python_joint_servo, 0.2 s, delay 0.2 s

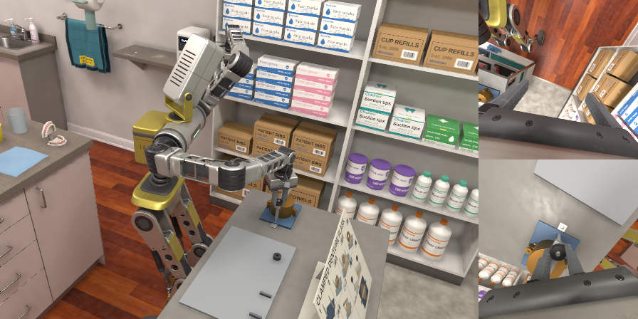R joints 99 21 -102 86 -81 82 124, 477 -64 112, 1 0 -100, -87 -50 -1, 27. L joints 141 -8 67 104 32 98 67, 131 465 402, 0 0 -100, 0 100 0, 110. Torso joints 422. Base. Camera 540 -1333 1052, -16 84 -52, 97 22 7
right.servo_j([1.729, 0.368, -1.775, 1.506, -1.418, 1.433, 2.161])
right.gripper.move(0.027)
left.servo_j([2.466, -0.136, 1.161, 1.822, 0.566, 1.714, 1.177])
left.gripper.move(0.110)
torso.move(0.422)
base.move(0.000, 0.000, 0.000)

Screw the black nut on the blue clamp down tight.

right.servo_j([1.727, 0.369, -1.776, 1.501, -1.412, 1.430, 2.233])
right.gripper.move(0.040)
